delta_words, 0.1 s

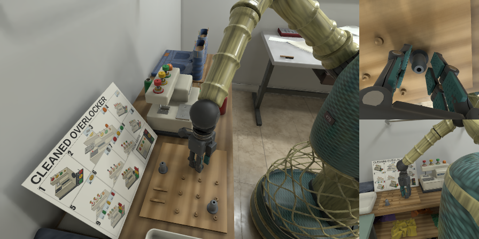R 73 584 423, 0 100 0, 68 0 73, 37. Base. Camera 617, 0 66 75, 100 0 0

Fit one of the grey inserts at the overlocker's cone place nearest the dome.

R right 0 close 20 B500500500
